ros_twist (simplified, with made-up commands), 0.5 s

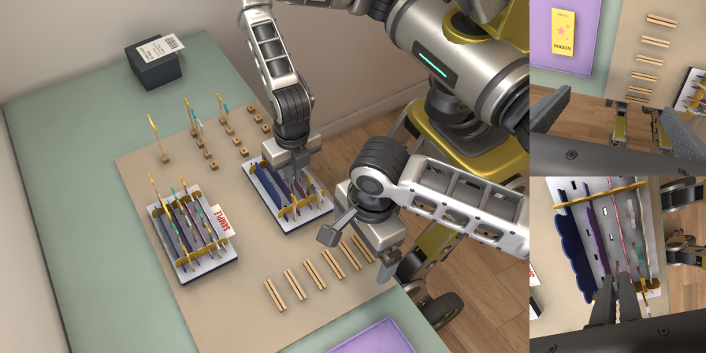R 383 -51 97, 0 0 -100, -100 0 0, 6. L 404 207 221, 0 0 -100, -2 -100 0, 110. Base. Camera 684 481 920, -24 -55 -80, -88 47 -6

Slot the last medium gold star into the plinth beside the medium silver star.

right_twist: {linear: {x: 0.000, y: -0.001, z: 0.024}, angular: {x: 0.00, y: 0.00, z: 0.00}}
right_gripper: {position: 0.008}
left_twist: {linear: {x: 0.000, y: 0.000, z: 0.000}, angular: {x: 0.00, y: 0.00, z: 0.00}}
left_gripper: {position: 0.110}
cmd_vel: {linear: {x: 0.000, y: 0.000}, angular: {z: 0.000}}
